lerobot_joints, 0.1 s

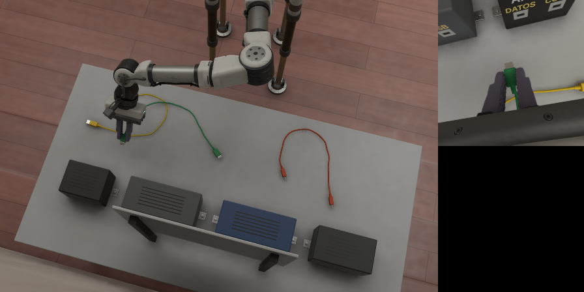R joints -13 105 96 102 113 76 -88, 771 -326 79, 57 -8 -81, -11 -99 2, 16. Torso joints 541. Base. Camera 1203 46 1509, -30 -5 -95, -15 99 -1
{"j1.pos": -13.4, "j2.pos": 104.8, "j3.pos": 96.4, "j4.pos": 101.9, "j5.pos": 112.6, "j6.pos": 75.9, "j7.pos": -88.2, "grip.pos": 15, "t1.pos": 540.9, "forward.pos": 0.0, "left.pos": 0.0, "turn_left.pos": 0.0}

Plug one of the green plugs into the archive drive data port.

{"j1.pos": -7.5, "j2.pos": 102.3, "j3.pos": 98.6, "j4.pos": 92.7, "j5.pos": 113.8, "j6.pos": 74.2, "j7.pos": -85.7, "grip.pos": 0, "t1.pos": 540.9, "forward.pos": -0.2, "left.pos": -0.2, "turn_left.pos": 0.0}
